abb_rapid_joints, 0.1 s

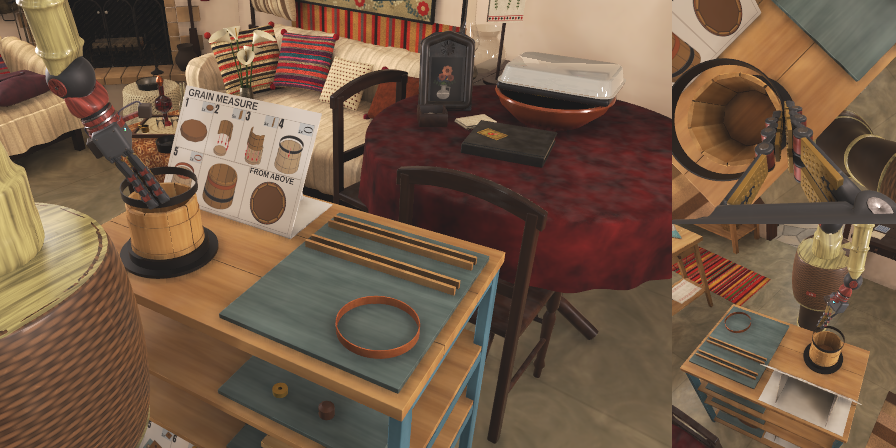R joints -33 17 36 114 -71 23 -36, 448 150 186, 27 -27 -92, -67 -74 1, 2. Torso joints 407. Base. Camera -274 -741 766, 72 46 -51, 53 -85 -1
MoveAbsJ [-33.1,16.6,35.6,114.3,-70.9,23.2,-36.2], vmax, fine, tool0;
g_MoveTo 2.1;
Set_torso [406.9];
Set_base [0.0,0.0,0.0];

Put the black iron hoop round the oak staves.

MoveAbsJ [-33.3,17.2,38.1,112.4,-73.6,22.8,-33.7], vmax, fine, tool0;
g_MoveTo 0.4;
Set_base [0.1,0.1,0.0];
